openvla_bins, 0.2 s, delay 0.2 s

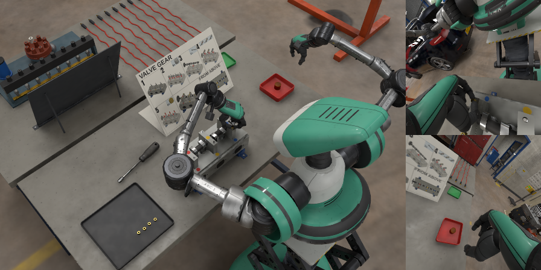R 384 -315 1682, 2 61 80, -43 -71 55, 23, tips 15 21 125, 15 73 125, 6 44 74, -10 40 66, -21 39 59. L 116 -28 1589, 1 60 80, -100 -4 4, 1, tips 19 -35 106, 19 -56 108, 7 -45 62, -11 -43 56, -22 -42 51. Base. Camera 1404, -2 -61 -80

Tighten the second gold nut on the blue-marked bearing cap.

128 128 128 128 128 128 60 128 128 128 128 128 128 128 128 128 128 128 128 128 128 128 128 128 128 128 154 162 6 128 130 129 127 125 129 128 128 128 128 128 128 128 128 128 128 128 128
